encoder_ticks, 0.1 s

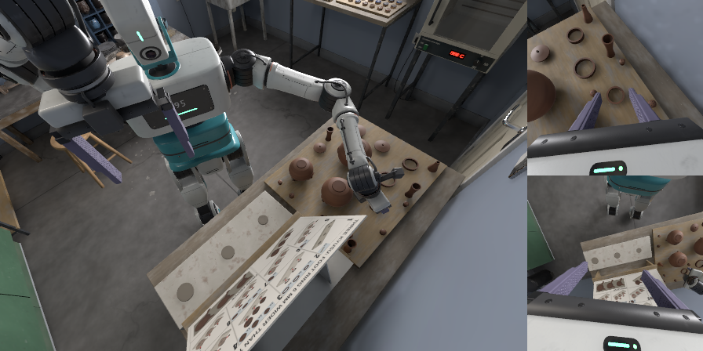R joints 151 -2 -134 47 -20 109 -144, 437 -55 497, 0 0 -100, 0 100 0, 128. L joints 74 51 -79 72 53 -94 -73, 546 514 67, 2 50 -87, 100 -5 0, 65. Torso joints 368. Base. Camera 766 70 836, -53 13 -84, 37 93 -9
3770,2020,528,2585,1822,3292,415,128,2890,2631,1147,2866,2647,975,1221,65,368,0,0,2048

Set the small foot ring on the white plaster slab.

3771,2021,528,2587,1822,3292,415,128,2868,2629,1143,2850,2640,1003,1223,65,368,0,0,2048
